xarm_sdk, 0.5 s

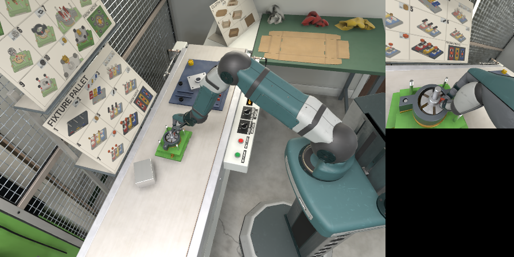R 527 -414 82, 34 12 -93, 34 -94 0, 0, tips 17 38 125, 17 53 126, 6 45 63. Base. Camera 425 347 1077, 1 -61 -79, -98 14 -12
arm.set_servo_cartesian([526.7, -414.0, 81.9, 179.9, -21.1, 20.1])
arm.set_gripper_position(0)
arm.move_thumb(17.4, 38.5, 124.8)
arm.move_index(16.9, 53.2, 125.8)
arm.move_middle(6.4, 44.8, 63.0)
base.move(0.0, 0.0, 0.0)

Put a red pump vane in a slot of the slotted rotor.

arm.set_servo_cartesian([532.7, -422.9, 81.6, 180.3, -9.5, 34.0])
arm.set_gripper_position(4)
arm.move_thumb(17.4, 51.5, 119.8)
arm.move_index(18.8, 42.1, 121.1)
arm.move_middle(6.4, 44.8, 63.1)
base.move(0.2, 0.0, 0.0)
